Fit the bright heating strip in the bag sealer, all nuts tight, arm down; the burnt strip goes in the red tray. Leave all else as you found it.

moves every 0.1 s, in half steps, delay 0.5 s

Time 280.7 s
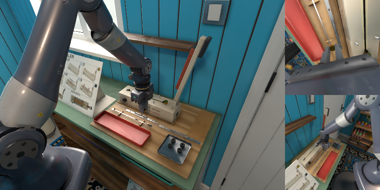C536 R499630391500600500575500566018e467503354

R540524416500572500500
R532518435499550499500
R523512454499532499500
R511506476499516499500
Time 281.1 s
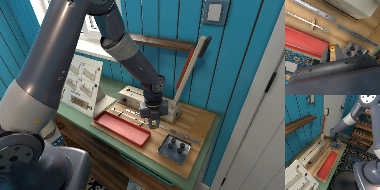C536 R510635368500600500600500493018e477504344

hold
hold
hold
hold
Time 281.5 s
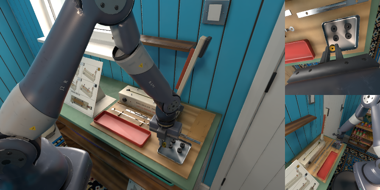C536 R518640351500600500585501447018e484506335

hold
R499502501
hold
hold
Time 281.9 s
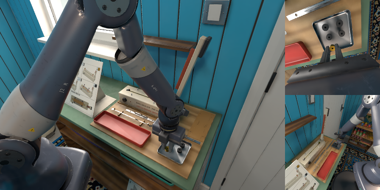C536 R519640350500600500583500444018e484506335

R499512501
R497524503
R497526503
R499518501
R499510499
hold
R499504499
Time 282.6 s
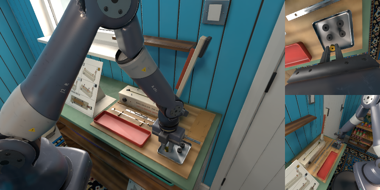C536 R519643350500600500583500444018e486508336

hold
R500502500
hold
hold
hold
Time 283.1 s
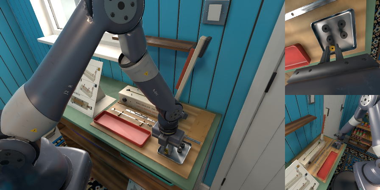C536 R519645350500600500583500444018e487510337

R499502499500500500510
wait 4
R497490500
R499478501
R497468517
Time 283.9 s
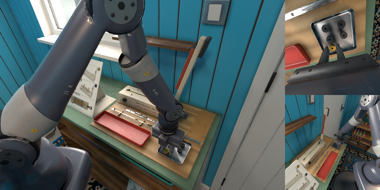C536 R519645350500600500583500444028e487510337

R497464538
R496462566
R495458592
R495460603501514501500
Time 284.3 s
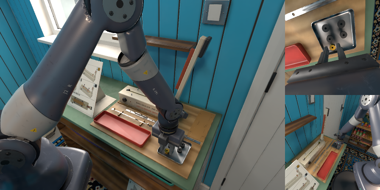C536 R519642350500600500583500444028e485508336

R495464600501534501500
R497468590500564500500
R497474576501592499500
R499478564501608499500
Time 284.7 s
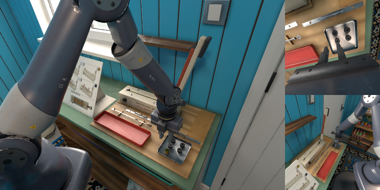C536 R518633364500600499583500444028e478504341

R500480555501610501500
R502482552501610501500
R504482551501610499500
R508480553501612499500
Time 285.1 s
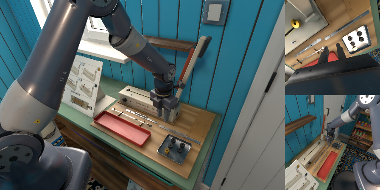C536 R517626384500600500549500413028e473504349

R512480551500608500500
R520488550500602500500
R524496546501596499500
R520514533503582500500
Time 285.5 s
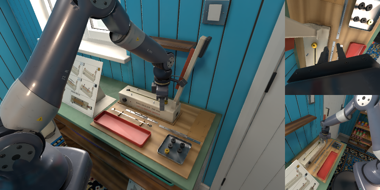C536 R518621397500600500467500406028e472506354

R511530517501562501500
R507526507500536500500
R501510501501512499500
R499502499501502499500
